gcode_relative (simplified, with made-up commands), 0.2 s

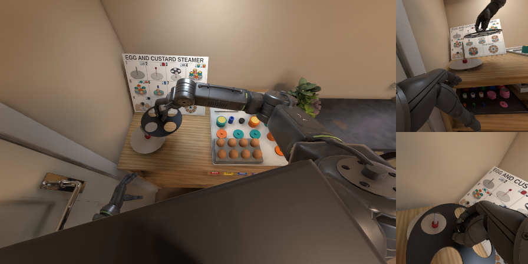R 492 51 164, -17 33 -93, 90 44 -1, 20, tips 13 24 104, 20 55 105, 5 56 105, -9 35 47, -18 35 43. L 265 217 8, 27 -57 -78, -96 -9 -27, 81, tips 13 10 103, 18 -89 104, 3 -90 105, -11 -90 102, -24 -88 86. Base. Head -15 60. Camera 117 -17 631, 48 -13 -87, -26 -97 0

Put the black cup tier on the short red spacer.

T1 G91 G1 X2.2 Y41.7 Z1.3 A-0.1 B0.0 C0.5 S4.9
T2 G91 G1 X0.0 Y0.3 Z-0.1
